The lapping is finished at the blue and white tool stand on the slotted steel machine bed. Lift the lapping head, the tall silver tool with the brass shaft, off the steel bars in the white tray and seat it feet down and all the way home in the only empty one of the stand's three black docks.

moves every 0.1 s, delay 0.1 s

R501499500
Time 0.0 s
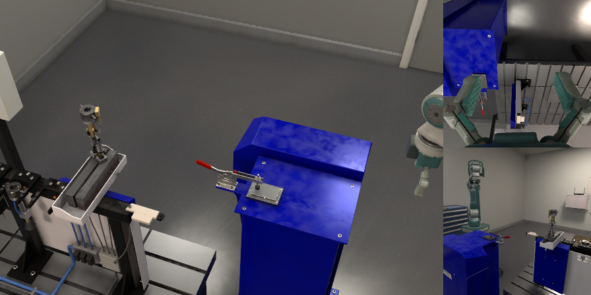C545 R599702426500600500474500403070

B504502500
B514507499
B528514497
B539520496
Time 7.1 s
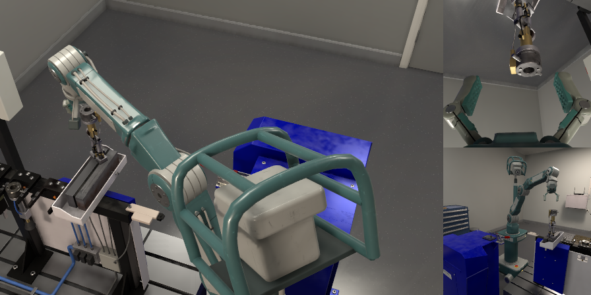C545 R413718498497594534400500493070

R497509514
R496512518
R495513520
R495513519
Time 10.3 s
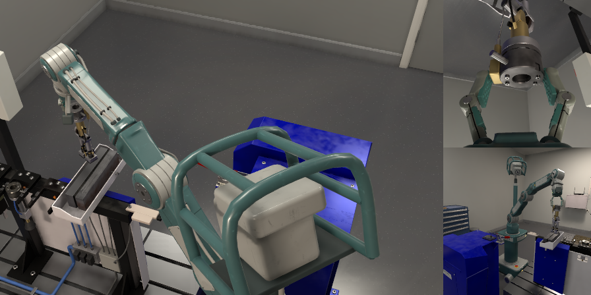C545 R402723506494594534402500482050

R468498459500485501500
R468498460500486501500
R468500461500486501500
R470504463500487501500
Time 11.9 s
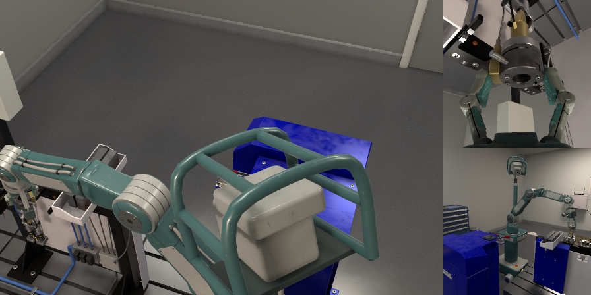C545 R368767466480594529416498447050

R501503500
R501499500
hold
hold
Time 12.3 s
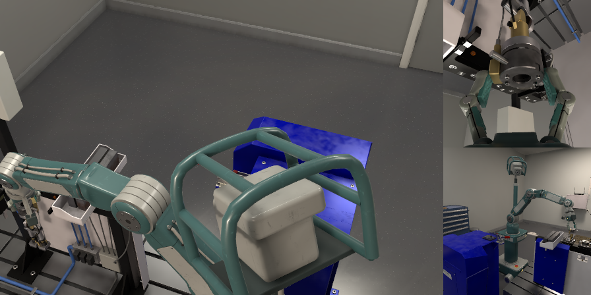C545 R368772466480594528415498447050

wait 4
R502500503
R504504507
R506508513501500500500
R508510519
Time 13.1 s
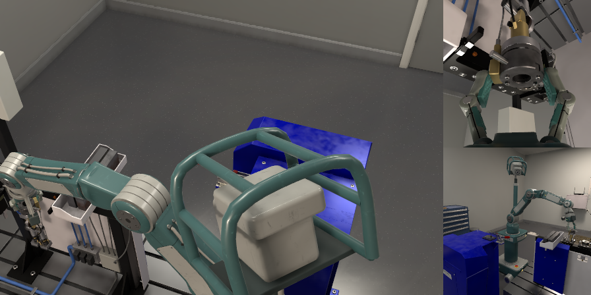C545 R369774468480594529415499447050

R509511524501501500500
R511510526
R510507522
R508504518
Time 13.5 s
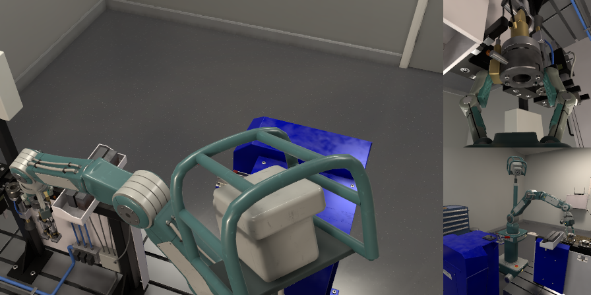C545 R372779479481593530415499447050

R505504512
R503505506
R502505502
R502504500
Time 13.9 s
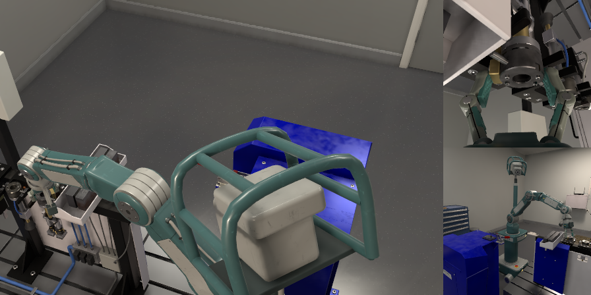C545 R374783484481593530415499447050

R501503499
R501502499
R501501500
R501500500
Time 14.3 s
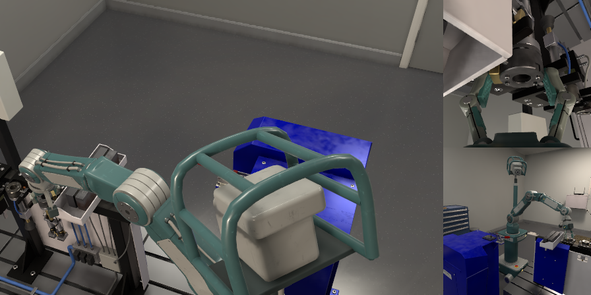C545 R374785484481593530415499447050

hold
hold
R501497500
hold
hold
hold
R501498500500500500510
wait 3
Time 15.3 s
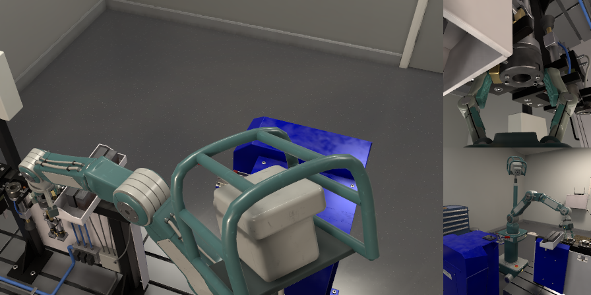C545 R374785484481594530415499447058

hold
R501497499
R502493499
R503486497
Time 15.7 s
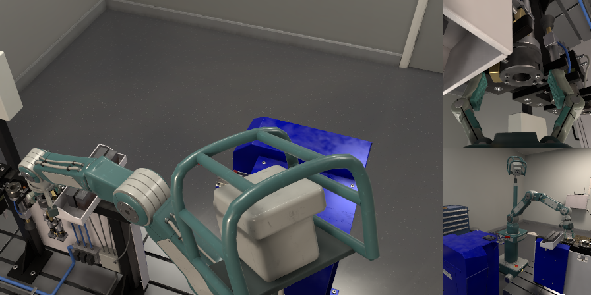C545 R374784483481594530415499447061

R505479494500500500503
R508474488
R511472483500500500506
R513470480
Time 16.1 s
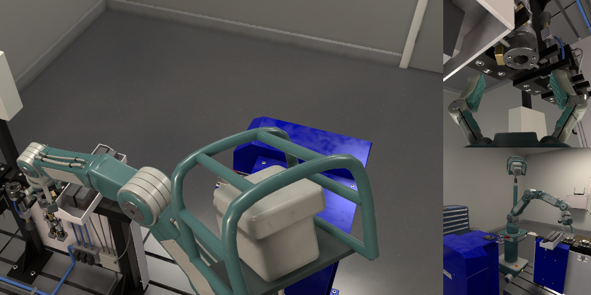C545 R376775480481593530415499447065

R514471479
R513474480
R511479484500500500503
R508485489
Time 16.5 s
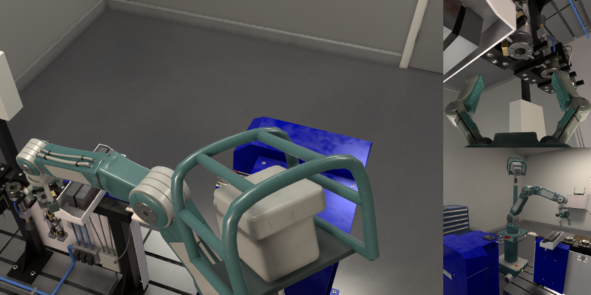C545 R382764471481593530415499447068

R505490493
hold
hold
hold
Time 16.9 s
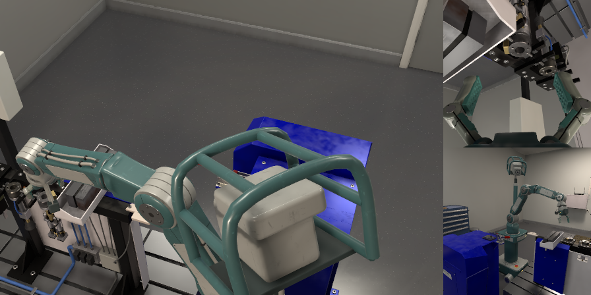C545 R383761468481593530415500447070

hold
hold
hold
hold
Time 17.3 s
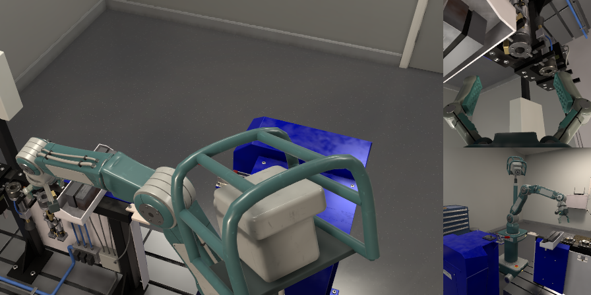C545 R383761469481593530415500447070

hold
hold
hold
hold
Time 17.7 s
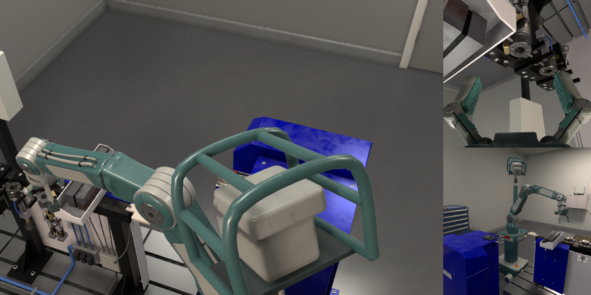C545 R383761469481593530415500447070

done
